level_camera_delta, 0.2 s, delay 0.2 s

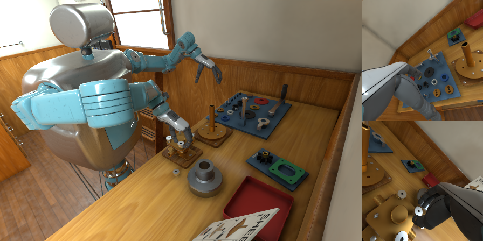R -43 450 556, -1 100 1, 82 1 -57, 31, tips 15 24 124, 24 70 126, 6 70 125. L 104 355 918, 0 100 0, -95 0 31, 96, tips 15 12 123, 21 -106 124, 4 -106 125. Base. Camera 1397, -5 54 84, 100 9 0

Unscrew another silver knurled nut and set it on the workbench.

R499500500499606500501t500500500i500500500m500500500 L500500500 B500500500
